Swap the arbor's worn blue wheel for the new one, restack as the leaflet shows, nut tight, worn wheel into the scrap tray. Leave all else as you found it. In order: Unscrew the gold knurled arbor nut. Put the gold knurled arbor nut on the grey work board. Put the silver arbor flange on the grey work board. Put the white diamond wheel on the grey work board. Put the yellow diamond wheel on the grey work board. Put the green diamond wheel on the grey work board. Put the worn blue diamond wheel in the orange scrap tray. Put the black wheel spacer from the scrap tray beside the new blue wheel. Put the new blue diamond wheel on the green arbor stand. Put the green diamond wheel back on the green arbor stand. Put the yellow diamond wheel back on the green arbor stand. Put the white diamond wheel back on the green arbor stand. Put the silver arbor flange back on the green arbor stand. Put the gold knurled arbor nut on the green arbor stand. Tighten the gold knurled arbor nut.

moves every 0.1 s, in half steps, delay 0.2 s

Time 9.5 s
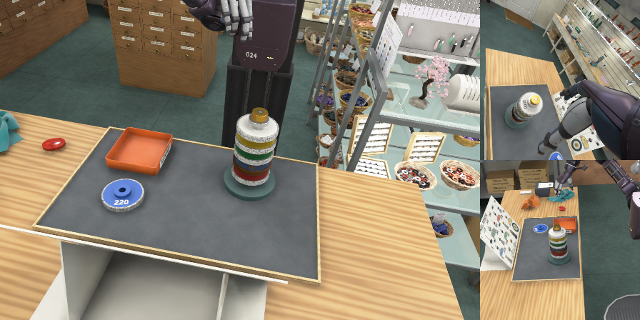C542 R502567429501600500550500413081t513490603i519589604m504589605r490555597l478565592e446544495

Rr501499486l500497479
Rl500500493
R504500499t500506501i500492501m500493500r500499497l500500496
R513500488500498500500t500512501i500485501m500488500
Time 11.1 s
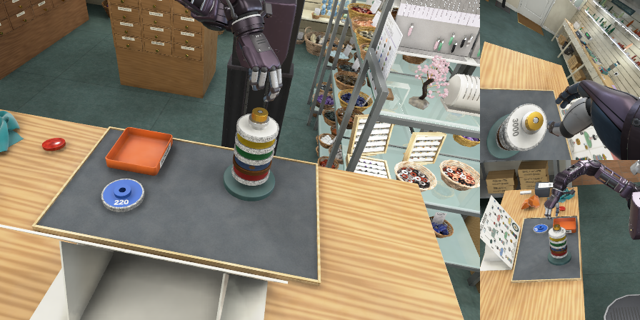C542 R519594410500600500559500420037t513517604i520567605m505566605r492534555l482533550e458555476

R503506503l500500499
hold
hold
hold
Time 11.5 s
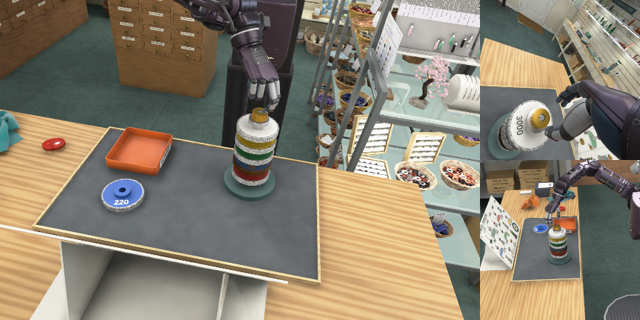C542 R519599410500600500559500420046t513510604i520569605m505569605r492534556l482533550e457556475

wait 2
R507502507
R508506512
R509508513
R509508513500508500500
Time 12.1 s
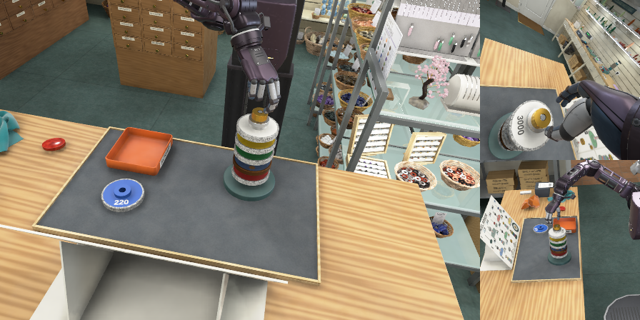C542 R519599410500600500559500420046t513510604i520569605m505569605r492534556l482533550e457556475

R508506509500546500500
R505502506501588501500e560428524
R506498503501610501500
R504498502499614501500
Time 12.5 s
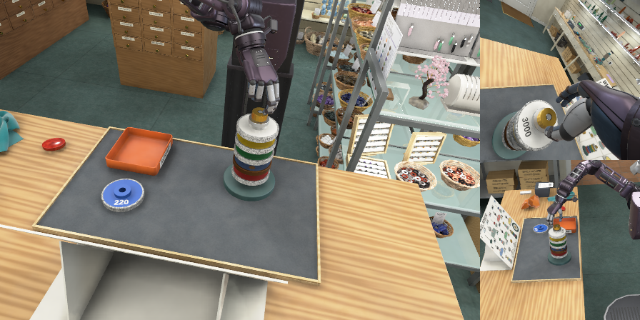C542 R520601412500600500540500408046t513510604i520569605m505569605r492534556l482533550e458553477

R501500499499616501500
R500498500499608501500
R503498500499570501500
hold
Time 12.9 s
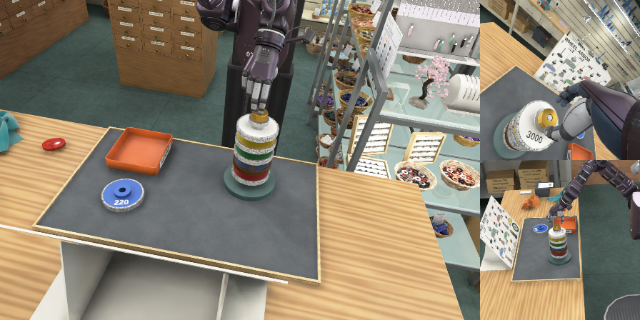C542 R520601412501600500461501408046t513510604i520569605m505569605r492534556l482533550e478541479

hold
hold
hold
R503500503
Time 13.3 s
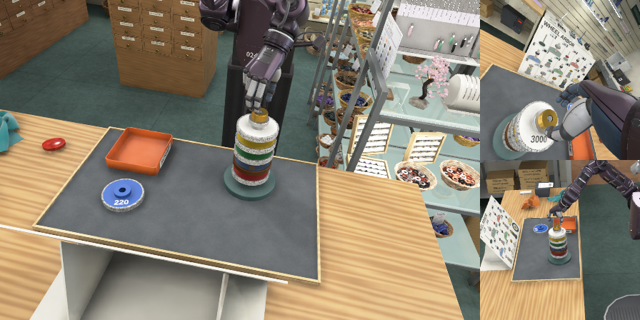C542 R520600412500600500442500418046t513510604i520569605m505569605r492534556l482533550e486541478

hold
hold
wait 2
R503512503t500501500
R503526503t500509500i500496500m500496500r500500499
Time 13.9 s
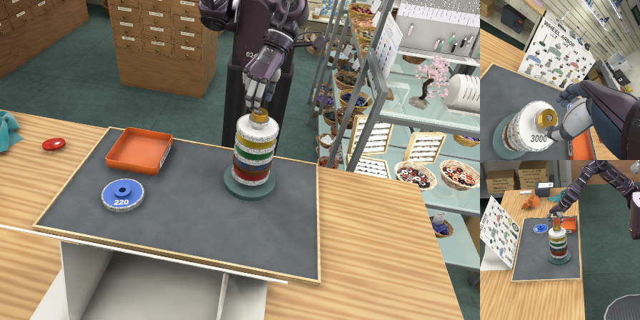C542 R520601412500600500443500418046t513510604i520569605m505569605r492534556l482533550e486541478

R503532503t500502500i500498500m500498500e506506495
R501530501t501512498i500494499m500494499l500500499
R501518501t500497500i501500500m500500501l500500501
Ri500501500l500500501
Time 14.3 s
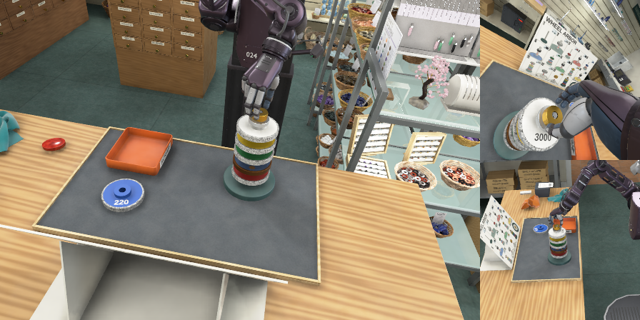C542 R521606412500600500443500418039t513515604i520566605m505566605r492534555l482533550e486542478

Rt499494501m500502501r500500501
Rt500504500i500495500m500495500
Rt500505500i500495500
Rt500506500i500495500m500494500
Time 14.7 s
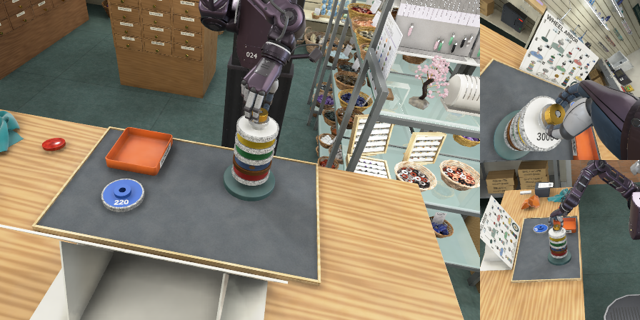C542 R520607412500600500443500418041t513512605i520566605m505566606r492534555l482533550e487543477

Rt500499500i500495500m500494500
Rt500499500i500495500m500494500
Rt500501500i499500500m500499499
Rt501516497i499495499m500494497r500500499l501500499
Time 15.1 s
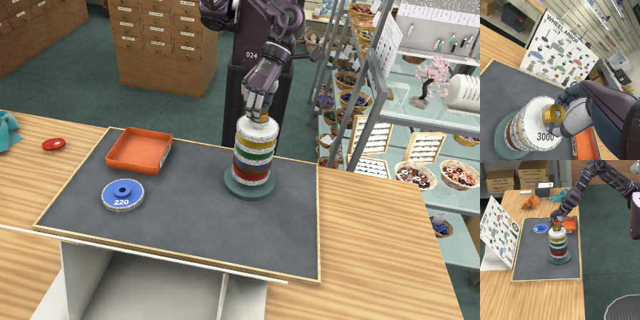C542 R520607412500600500443500418032t513515605i520560605m505560606r492534556l482533550e487543477

Rt503530491i499489497m499488495r500500497l501500498
R503498503500496500500t504537485i498483495m499482493
R501498501500470500500t502528490i499487496m499486494l501500498e465504500
R501498501500442500500t502524492i499488496m500487495r500500498l500500498e423522492
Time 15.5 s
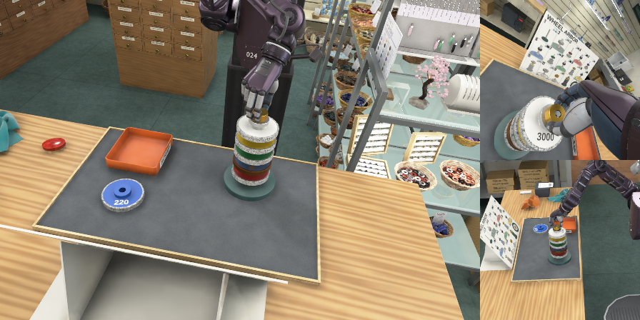C542 R521607412500600500443500418028t513519604i520559605m505559605r492534554l482533549e487543477

R501498501500426500500t500526491i499487496m500486495r500500498e404534489
R501498501500422500500t497529489i498485495m501485494r500500498l500500498
R504498502500422500500t494532487i498483495m501486494r500500498l500500498
R504498502500428500500t492534486i498482495m501486494r500500498
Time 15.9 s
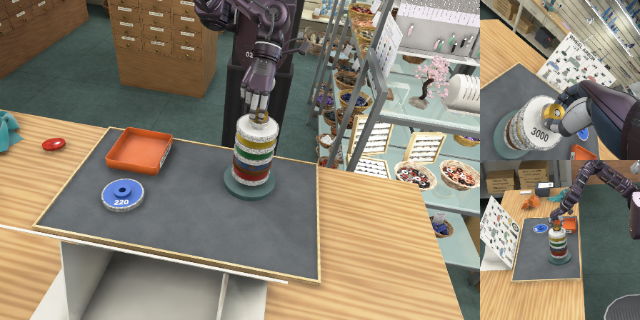C542 R520607412500600500480500402026t521519604i520559605m504557605r492534552l482533547e474546476

R504498502499452499500t492534486r500500498l500501498
Rm500484493r500501498
hold
hold
